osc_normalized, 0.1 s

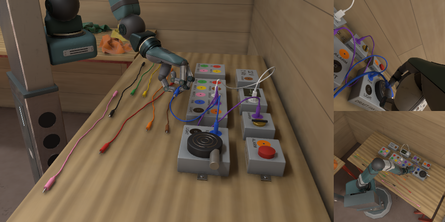R 160 -553 136, -15 -42 -89, 44 -84 32, 1, tips 18 35 106, 18 58 107, 7 45 63. Base. Camera -319 -1152 481, 53 71 -46, 81 -59 0

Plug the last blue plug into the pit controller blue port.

[0.070, 0.021, 0.013, 0.025, -0.149, -0.072, 1.00, 0.000, 0.000, 0.000, 0.000, 0.000, 0.000, 0.000, 0.000, 0.000, 0.000, 0.000, 0.000]
